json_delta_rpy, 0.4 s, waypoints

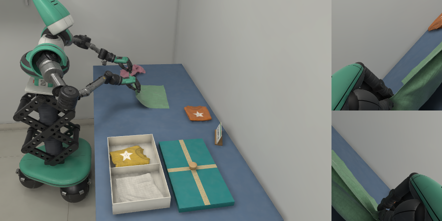R 559 -172 109, 53 0 -85, 82 26 51, 0, tips 15 43 125, 22 53 126, 2 47 125, -13 47 122, -28 49 109. L 540 105 116, 52 0 -85, -83 25 -50, 0, tips 15 -47 122, 22 -51 126, 5 -45 124, -12 -47 122, -28 -49 109. Base. Camera 356 -1834 990, 20 83 -52, 98 -19 7

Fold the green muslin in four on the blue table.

{"right": {"position": {"x": -60.8, "y": 1.9, "z": -50.0}, "rotation": {"roll": -0.4, "pitch": 7.8, "yaw": -0.1}, "thumb": {"thumb_x": 5.9, "thumb_y": 40.5, "thumb_z": -24.4}, "index": {"index_x": -4.2, "index_y": -27.4, "index_z": -14.1}, "middle": {"middle_x": 3.5, "middle_y": -10.7, "middle_z": -6.2}, "ring": {"ring_x": 0.0, "ring_y": 0.5, "ring_z": 0.0}, "little": {"little_x": 0.1, "little_y": 0.5, "little_z": 0.0}}, "left": {"position": {"x": -60.8, "y": 1.9, "z": -50.0}, "rotation": {"roll": 0.4, "pitch": 8.0, "yaw": 0.0}, "thumb": {"thumb_x": 6.7, "thumb_y": -33.7, "thumb_z": -21.7}, "index": {"index_x": -3.6, "index_y": 26.3, "index_z": -13.4}, "middle": {"middle_x": 0.1, "middle_y": 9.5, "middle_z": -5.3}, "little": {"little_x": -0.3, "little_y": -0.1, "little_z": -0.1}}, "base": {"forward": -0.1, "left": 0.2, "turn_left": 0.0}}
